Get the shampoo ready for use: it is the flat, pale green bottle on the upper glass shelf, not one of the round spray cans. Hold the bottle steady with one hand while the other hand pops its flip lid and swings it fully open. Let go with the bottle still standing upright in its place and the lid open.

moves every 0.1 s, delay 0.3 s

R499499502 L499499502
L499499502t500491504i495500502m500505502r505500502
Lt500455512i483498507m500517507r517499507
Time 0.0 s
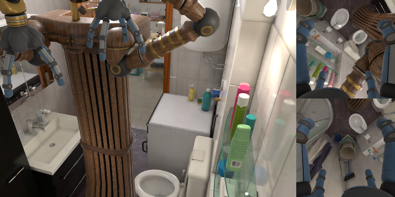C531 R401588438500600500596500470195t500390679i609500679m500609679r391500679e311557471 L469574475500600500404500529195t500610679i610500679m500390679r390500679e557555493

Lt500417508i445496512m499555512r555498512
Lt500391488i433495509m499567509r567497509
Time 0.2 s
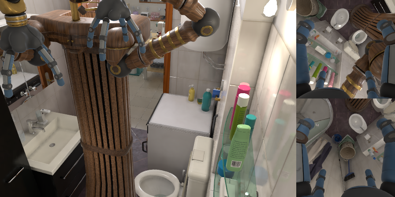C531 R402588437500600500596500470195t500390679i609500679m500609679r391500679e311557471 L469574475500600500404500529195t500610679i610500679m500390679r390500679e557555493

Lt500407472i436497502m499564503r564497502
Lt500446474i464498498m500537498r537498498
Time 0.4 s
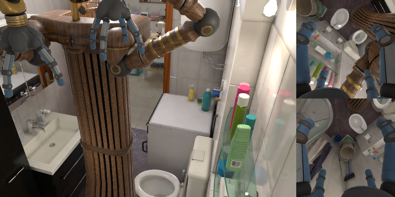C531 R402588437500600500596500470195t500390679i609500679m500609679r391500679e311557471 L469574475500600500404500529164t500583688i601499683m500399683r399500683e557555493

Lt500479486i494499500m500507500r506499500
Lt500495496i501500500m500500499r500500499
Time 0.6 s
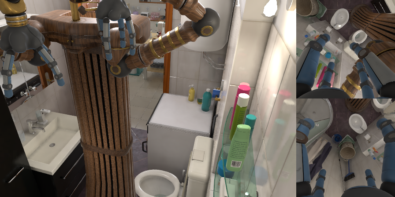C531 R402588437500600500596500470195t500390679i609500679m500609679r391500679e311557471 L469574475500600500404500530048t500511684i556496691m499444691r444498691e557555493

Lt500507506i495502491m500504491r505501491
Lt500511507i487504468m501508468r508503468
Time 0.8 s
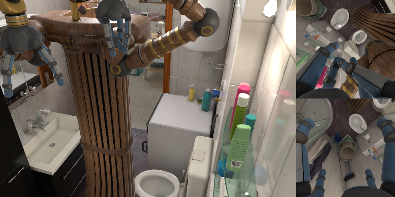C531 R402588437500600500595500470195t500390679i609500679m500609679r391500679e311557471 L469574475500600500404500530000t500477665i533495689m499467690r467496689e557555493

Lt500516510i497505450m501503450r502503451
Lt500520512i507503456m501496453r494502457
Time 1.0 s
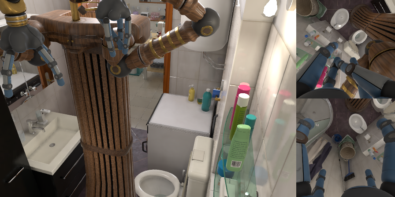C531 R402588437500600500595500470195t500390679i609500679m500609679r391500679e311557471 L469574475500600500404500530000t500475663i536495690m499464690r465496689e557555493

Lt500521514i513502473m501501467r490501473
Lt500510506m500496487
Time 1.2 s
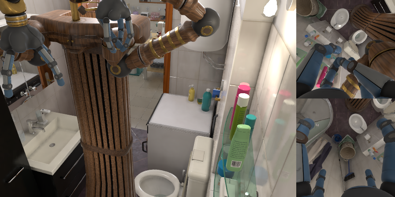C531 R402588437500600500595500470195t500390679i609500679m500609679r391500679e311557471 L469574475500600500404500530000t500479665i522498670m499469675r476498670e557555493

Li504500496m500497496r496500496
Lr498500498
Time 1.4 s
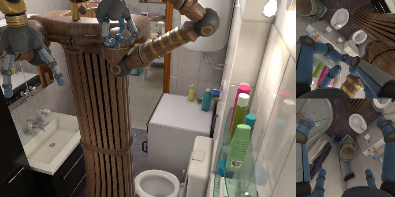C531 R402588437500600500595500470195t500390679i609500679m500609679r391500679e311557471 L469574475500600500404500530005t500495676i528500639m500470639r471499639e557555493

R502501503500501499500t500506500i494500500m500494500r506500500 L501501501
R508502503500502498500t500512500i489500500m500489500r511500500 L505503499e504504505
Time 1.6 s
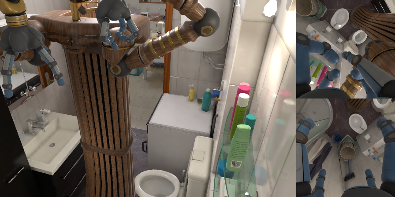C531 R402588437500600500595500470195t500390679i609500679m500609679r391500679e311557471 L469574475500600500404500530012t500499678i533500633m500467634r467500633e557555493

R518505502500504496500t500511500i489500500m500489500r511500500 L511506494501500500500e508506512
R530509501500507494500t500509500i489500500m500489500r511500500 L519510488503500501500e511510516
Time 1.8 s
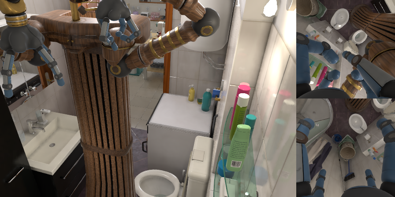C531 R402588437500600500595500470195t500391679i609500679m500609679r391500679e311557471 L470574475500600500404500530014t500500679i534500632m500466632r466500632e557555493

R540512501499509491500t500506500i489500500m500489500r511500500 L526514483504500501500e513513519
R547515500499511489500t500505500i489500500m500489500r511500500 L530516479503500501500e512513521
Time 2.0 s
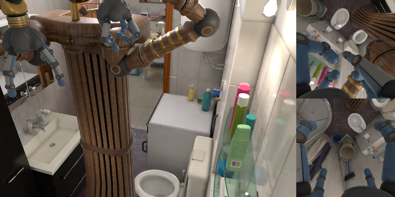C531 R404589437502600500595498468182t500399679i601500679m500601679r399500679e312558471 L471575474500600500404500530014t500500679i534500632m500466632r466500632e558556494

R549516500499512488500t500505500i489500500m500489500r511500500e516523482 L531517478503500501500e510511520
R549516500498512487500t500507500i489500500m500489500r511500500e517530479 L530517477503500500500e508508516
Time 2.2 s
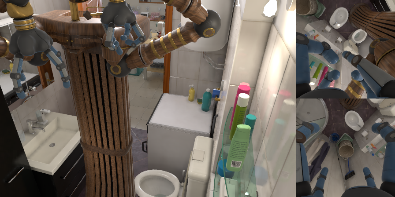C531 R412592437507600500592493462171t500404679i595500679m500595679r405500679e315558469 L476577470499600504405498530014t500500679i534500632m500466632r466500632e560558498

R548517499498511486500t500508500i489500500m500489500r511500500e515525483 L528517476503500499500e505505512
R547518498497511486500t500508500i489500500m500489500r511500500e513518488 L527516476503500499500e503503509
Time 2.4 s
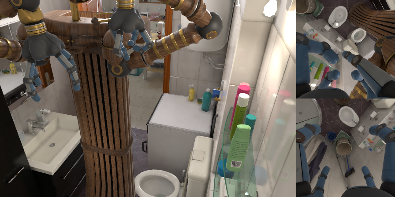C531 R424595437515599498588486454161t500408679i588500679m500588679r412500679e318560467 L483581465498600507405496530014t500500679i534500632m500466632r466500632e563561503

R547518499496511485500t500508500i489500500m500489500r511500500e513516490 L527516476503500499500e502501506
R547517499496511485500t500509500i489500500m500489500r511500500e513516491 L529516476503501499500e500500503
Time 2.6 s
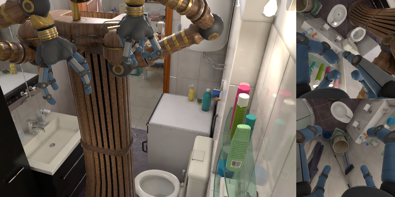C531 R436599436523597496582478447150t500412679i581500679m500581679r419500679e322566462 L490585460497599510405494529014t500500679i534500632m500466632r466500632e565563507

R548518499496511484500t500509500i495500500m500495500r505500500e514517491 L530516476503501498500e499498500
R549519497496511484500t500509500i496500500m500496500r504500500e514518491 L531515476503501497500e497495497
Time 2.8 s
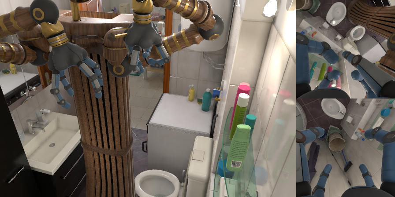C531 R447603435532594491574469441138t500417679i575500679m500575679r425500679e326569460 L497589454497599514405493529014t500500679i534500632m500466632r466500632e566564509

R549521497495510484500t500509500e516518491 L531514476503501496500e496493494
R548522497495509484500t500502499i493500499m500493499r507500499e517519491 L531514476502501495500e495492492
